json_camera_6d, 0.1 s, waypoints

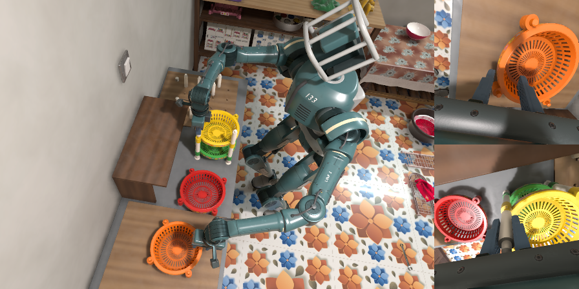R -77 -63 1223, -8 55 83, 12 -82 56, 19. L -59 381 1082, -31 51 80, -95 -25 -21, 40. Base. Camera 1219, 8 -55 -83
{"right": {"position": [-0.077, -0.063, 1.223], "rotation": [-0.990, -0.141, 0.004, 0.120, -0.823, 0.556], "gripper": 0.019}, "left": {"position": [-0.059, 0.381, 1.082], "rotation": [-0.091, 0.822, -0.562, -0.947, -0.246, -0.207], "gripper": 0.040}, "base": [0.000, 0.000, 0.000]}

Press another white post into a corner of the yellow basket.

{"right": {"position": [-0.078, -0.056, 1.234], "rotation": [-0.989, -0.150, 0.000, 0.125, -0.826, 0.550], "gripper": 0.000}, "left": {"position": [-0.059, 0.380, 1.081], "rotation": [-0.090, 0.822, -0.562, -0.947, -0.246, -0.207], "gripper": 0.040}, "base": [0.000, 0.000, 0.000]}
